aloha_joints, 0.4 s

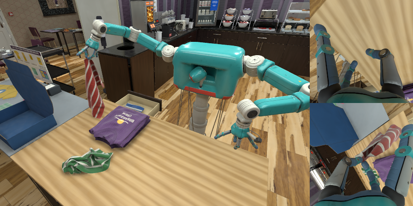R joints 52 111 -38 82 -91 79 74, 406 -709 1252, 40 -37 -84, -6 90 -43, 1, tips 0 -5 122, 96 0 108, 0 9 122, -96 0 109. L joints 61 67 -65 111 -97 84 68, 422 293 959, 0 0 -100, 98 19 0, 33, tips 0 23 123, 91 0 113, 0 -23 123, -96 0 108. Torso joints 508. Base. Camera 1112 249 1590, -71 -44 -55, -51 86 -2
[1.070, 1.161, -1.132, 1.943, -1.694, 1.466, 1.187, 0.26, 0.000, 0.023, 0.123, 0.091, 0.000, 0.113, 0.000, -0.023, 0.123, -0.096, 0.000, 0.108, 0.905, 1.943, -0.672, 1.435, -1.593, 1.372, 1.300, 0.01, 0.000, -0.005, 0.122, 0.096, 0.000, 0.108, 0.000, 0.009, 0.122, -0.096, 0.000, 0.109, 0.508, 0.000, 0.000, 0.000]

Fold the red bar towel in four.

[1.070, 1.161, -1.132, 1.943, -1.694, 1.465, 1.186, 0.25, 0.000, 0.023, 0.123, 0.095, 0.000, 0.110, 0.000, -0.023, 0.123, -0.096, 0.000, 0.108, 1.067, 1.821, -0.535, 1.401, -1.770, 1.552, 1.168, 0.00, 0.000, 0.000, 0.119, 0.096, 0.000, 0.109, 0.000, 0.000, 0.118, -0.096, 0.000, 0.109, 0.508, 0.000, 0.000, -0.001]
